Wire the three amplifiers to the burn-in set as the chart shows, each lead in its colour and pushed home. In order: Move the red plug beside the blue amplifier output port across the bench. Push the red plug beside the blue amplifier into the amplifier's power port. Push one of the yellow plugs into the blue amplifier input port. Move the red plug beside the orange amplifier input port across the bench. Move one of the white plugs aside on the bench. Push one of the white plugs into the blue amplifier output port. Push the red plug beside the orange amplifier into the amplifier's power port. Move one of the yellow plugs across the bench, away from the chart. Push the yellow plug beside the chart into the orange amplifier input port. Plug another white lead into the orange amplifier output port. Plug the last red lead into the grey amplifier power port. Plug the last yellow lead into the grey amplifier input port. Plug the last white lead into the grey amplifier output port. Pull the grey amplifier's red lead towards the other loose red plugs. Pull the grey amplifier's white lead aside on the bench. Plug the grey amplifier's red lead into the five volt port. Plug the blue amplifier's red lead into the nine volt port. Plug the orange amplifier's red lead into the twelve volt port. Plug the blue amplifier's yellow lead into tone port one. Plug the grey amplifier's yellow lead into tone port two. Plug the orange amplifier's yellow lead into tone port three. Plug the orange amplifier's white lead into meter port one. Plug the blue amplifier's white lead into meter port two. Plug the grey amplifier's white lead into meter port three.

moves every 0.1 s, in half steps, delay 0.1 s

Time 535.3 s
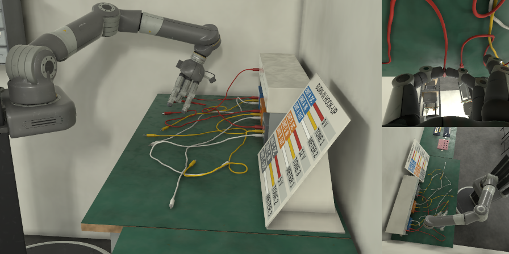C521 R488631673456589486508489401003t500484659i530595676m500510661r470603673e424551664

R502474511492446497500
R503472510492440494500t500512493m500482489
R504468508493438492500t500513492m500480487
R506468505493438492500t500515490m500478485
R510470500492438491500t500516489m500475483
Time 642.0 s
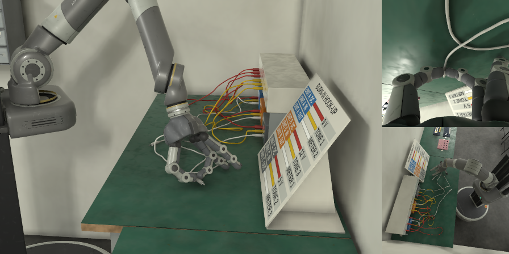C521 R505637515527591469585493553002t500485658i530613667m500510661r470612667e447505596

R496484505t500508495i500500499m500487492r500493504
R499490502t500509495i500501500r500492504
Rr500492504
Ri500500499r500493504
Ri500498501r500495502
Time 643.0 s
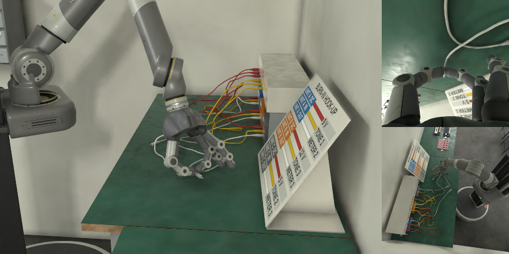C521 R504633516527591469585493553002t500485658i530601673m500510661r470595676e445504598

R511478526505482494500
R517470538509476492500m500485491
R523464550512468491500t500511493m500483489e450460460
R529458562513464490500t500513492m500480487
R532454574516462489500t500514491m500478485
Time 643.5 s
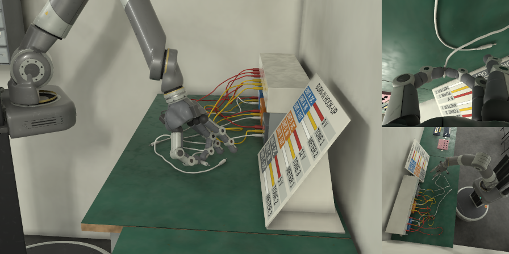C521 R508627525538591481572485568002t500485658i530595676m500510661r470595676e434495590

R532450584517462490500t500515491m500477484
R533452590517464490500t500516490i500501499m500476483r500501499
R531454596519468492500m500475483r500502499
R528456596519472494500t500516489m500474482
R524456598519474494500t500517489m500474481
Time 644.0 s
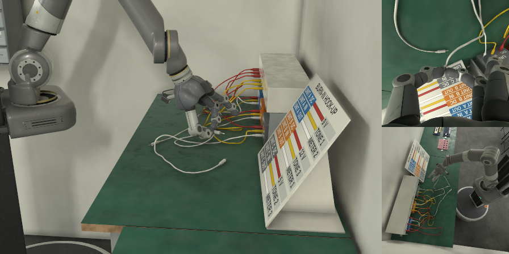C521 R517614549548587509543468584002t500485659i530595676m500510661r470595676e422488584

R523458600519476494500
R519460602518478496500t500517488i500499501m500473480r500499500
R517460600517480498500
R515460604517482498500t500516489i500498501m500475482r500498501
R512462604517484498500m500474481e494498515
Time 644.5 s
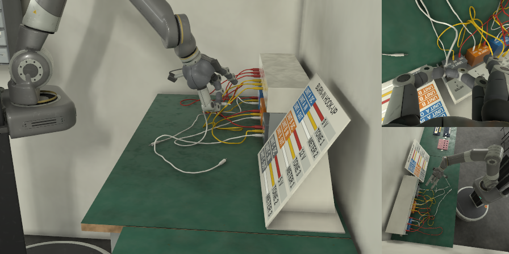C521 R523602577547582533522453585002t500485659i530596676m500510661r470595676e417485584

R510462603517484498500t500517488m500473480
R511462601518486499500t500516489m500475482
R515460596518488499500m500474481
R537460570522490497500t500517488m500473480
R575464527530494497500
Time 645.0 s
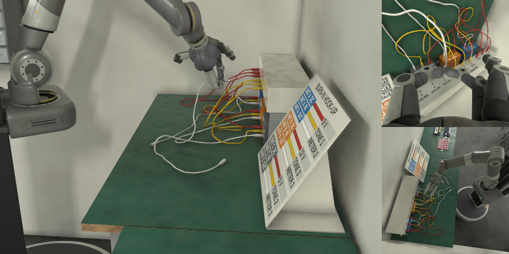C521 R526591606542575552510440579002t500485659i530594677m500510661r470594676e416485588

R593488493532498497500
R582526484531500496500
R557554488525502496500
R536570489520502497500
R520568493
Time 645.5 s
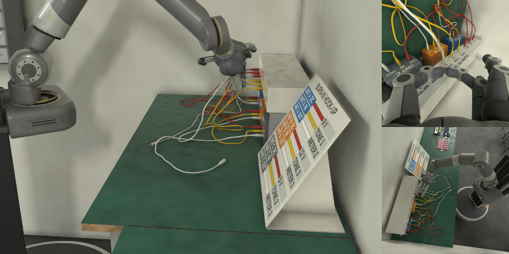C521 R546592609542558570507421561002t500485659i530594676m500510661r470594676e438497586

R511556496504502498500
R504538498e523522502
R502524497t500516489m500475482
R501512498t500513491i500497501m500479486r500497501
Rt500510494i500496502m500485491r500495502
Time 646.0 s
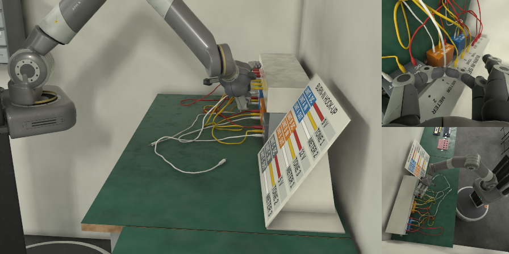C521 R549605608543554572506418557002t500485659i530594676m500510661r470594676e448505584

Rt500509494i500498501m500486491r500498501
Ri500501500r500501500
Ri500502499
hold
Ri500502499r500501499
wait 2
R504498498
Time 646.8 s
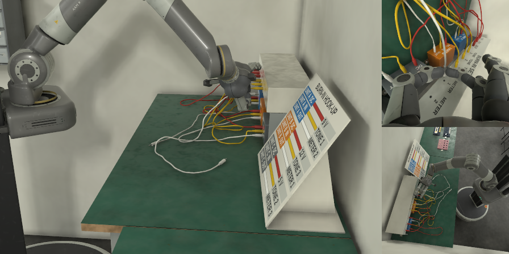C521 R549605608543554572506418557002t500485659i530594677m500510661r470593677e448505584

R507498498
R508498496
R508498496
R508498499
R508500499
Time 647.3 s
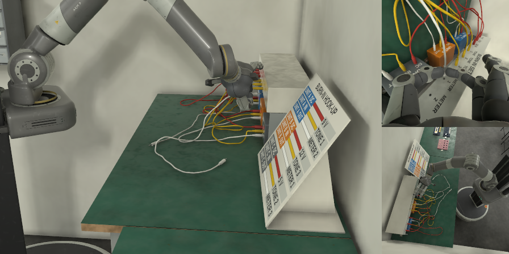C521 R551605608543554572506418557002t500485659i530594677m500510661r470594676e448506584

R507500500
R506502502
R506502502
R506502502
R504500501
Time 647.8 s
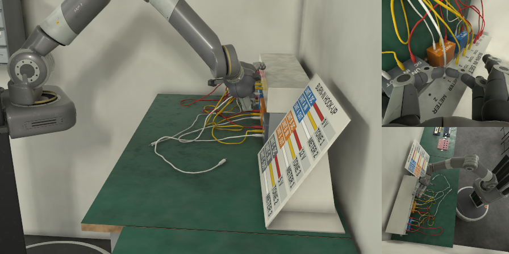C521 R553605608543554572506418557002t500485659i530594677m500510661r470594676e450507584

R506498499
R507498498
R508500499
R510500497m500485491r500501500
R510500497t500511493m500482489
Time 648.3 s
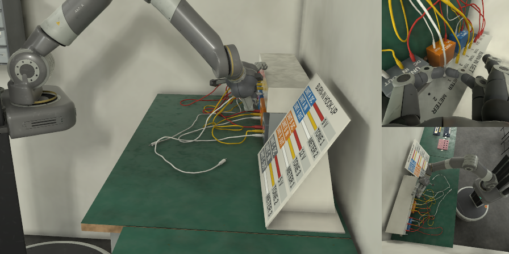C521 R554605608543554572506418557002t500485659i530594677m500510661r470594676e451508584

R508500499t500513492m500480487
Rt500514490m500477484
R504500498t500516489m500475482
Rt500517488m500473480
hold
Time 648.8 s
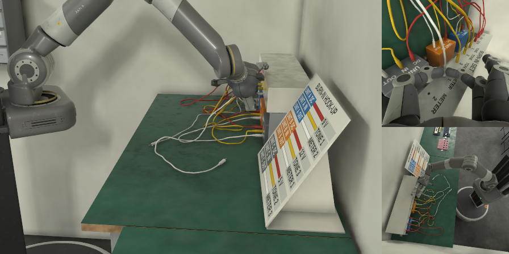C521 R555605608543554572506418557002t500485659i530594677m500510661r470595676e451508584

hold
R501500498t500509494m500485491
Rt500500499m500499500
R499502502501502498500t500498500m500501500
R498504503500504497500t500497500m500503500
R494506505498506496500t500496500m500505500
R491508508499508494500t500494500i500509496m500509500r500509496
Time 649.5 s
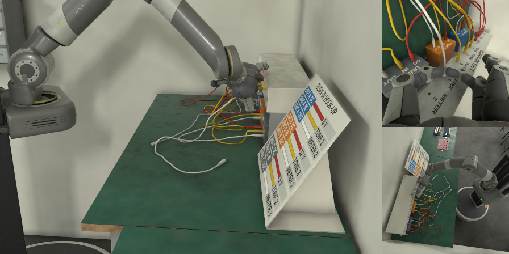C521 R555605608545554572506418557004t500484658i530594677m500511661r470595676e451508584

R493508510501506496500t500497500i500517491r500517491
R495506506500504497500i500517490m500503499r500520488
Ri500516489r500518487
Ri500515489r500513490
Rr500509493
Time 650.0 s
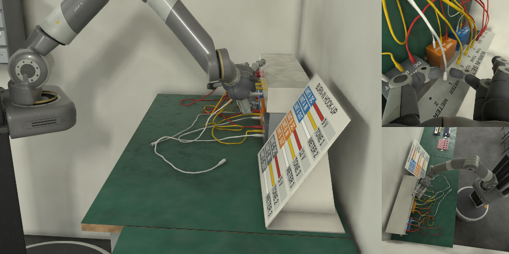C521 R554607609550552569506418557016t500479658i530613666m500519660r470615665e449506585

Ri500507495
Rr500502498
Rt500500499i500501499
Rt500505499m500496500
Rm500495500
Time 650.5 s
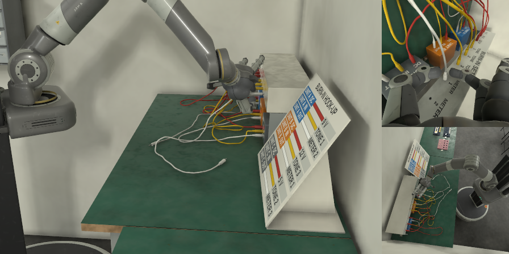C521 R554607609550552569506418557016t500479658i530623659m500518660r470622659e449506585

Rm500495500
Rt500504500m500495500
Rm500495500
Rt500503500m500498500
Rt500501498m500495497r500503497
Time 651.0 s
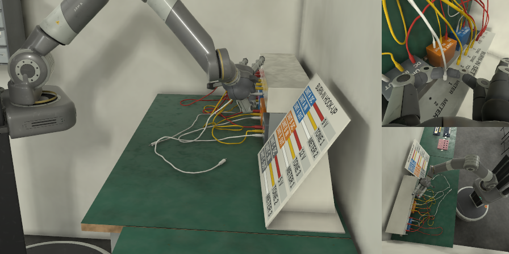C521 R554607609550552569506418557004t500485658i530622659m500512661r470621660e449506585

Rt500509494i500499501m500484490r500500499
Rt500514491i500495504m500476484r500497503
Rt500515491i500491507m500475483r500494504
R500500500t500515491i500491507r500494504
R503500500i500492506m500475483r500493505
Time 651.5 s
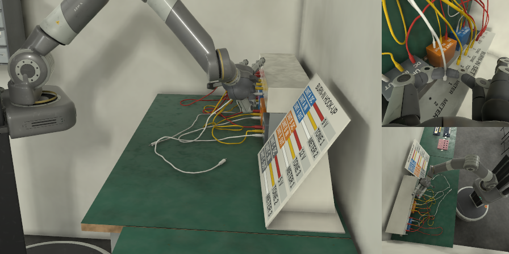C521 R554607609550552569506418557000t500487656i530617663m500510659r470616665e449506585

R507498498i500492505r500492505
R512498497i500494504r500492505
R515498496i500495503r500493504
R518498496i500494503r500493504
R521498496
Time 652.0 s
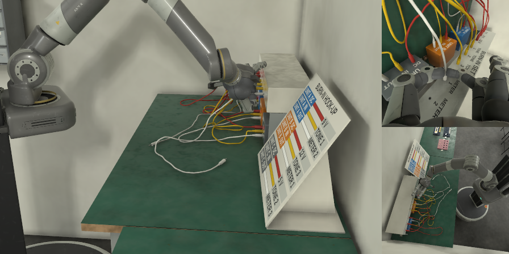C521 R555607609550552569506418557000t500487656i530606671m500510659r470604672e449507585

R522500494i500496502r500496502
R519498494i500495502r500497501
R520498493
R518498493i500496502m500475484r500497501
R511498496i500497501r500497501
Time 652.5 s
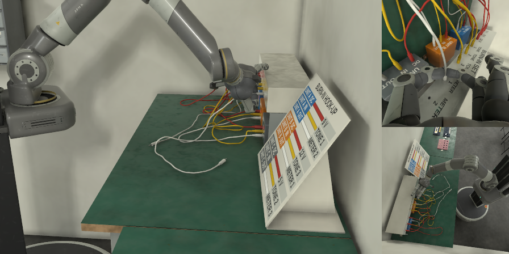C521 R556607609550552569506418557000t500487656i530598675m500510659r470598675e450507585

R504500498
R502500497
hold
R504500498
hold
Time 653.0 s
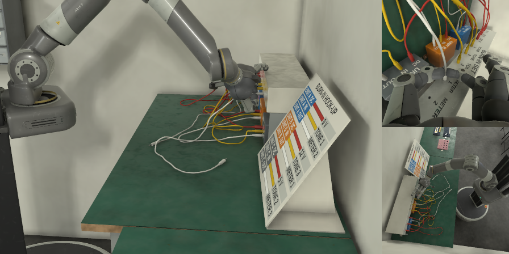C521 R556607609550552569506418557000t500487656i530595676m500510659r470595676e450507585

hold
Rt500509495i500508496m500482489r500508496
R501500498t500500499i500517491m500496497r500520489
Rt500494502i500523486m500507501r500522487
R500500497t500493502m500508501r500519487
R492494494t500493502i500513490m500508501r500513490
R479488492t500496501i500509493m500504501
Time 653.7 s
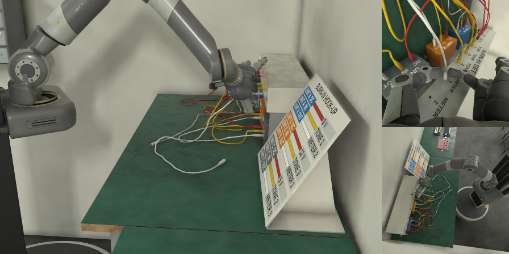C521 R555607609550552569506418557011t500482658i530618663m500516660r470619662e450507585

R464480485t500499500m500501500
R451474486497500500500
R433474492489500502500
R416476502480500503500m500499500
R404480505476504505500
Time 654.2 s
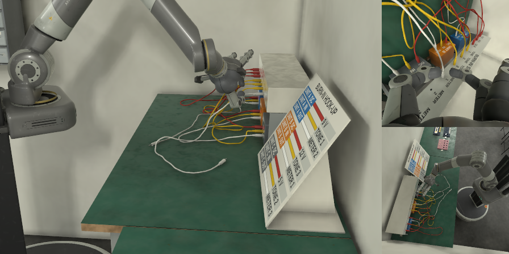C521 R541601606550556566507422562016t500480658i530625657m500519660r470625657e439498584

R402486501474510508500
R413504492476528515500
R429522484482546521500
R446528482486546522500
R455524484490540520500
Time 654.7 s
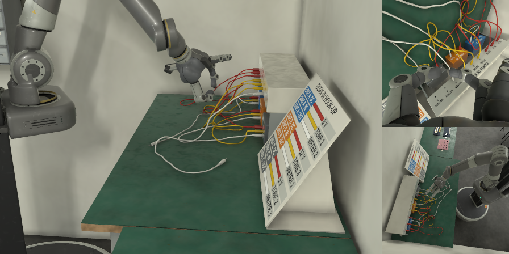C521 R518602604555574540533437571015t500480658i530625657m500518660r470625657e411483587

R461522486493538520500e466490509
R467518488495534516500e476494515
R472516491498528513500e482498514
R476516489496526512500e485500516
R476516489496526512500e488500519
